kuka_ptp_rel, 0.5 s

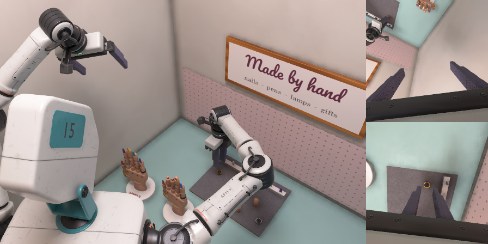R joints 100 48 -107 75 -81 83 -28, 547 -351 883, 0 0 -100, 80 -60 0, 33. L joints 151 2 -101 47 -60 97 -128, 495 15 1379, 56 -10 -82, -5 99 -15, 128. Torso joints 320. Base. Camera -338 -342 1930, 73 11 -68, 9 -99 -6

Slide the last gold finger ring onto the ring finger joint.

R: PTP_REL {A1 -5.30, A2 -0.65, A3 -0.68, A4 -0.90, A5 -1.85, A6 -5.37, A7 0.03}
L: PTP_REL {A1 0.02, A2 0.05, A3 0.01, A4 0.08, A5 0.01, A6 -0.01, A7 0.03}
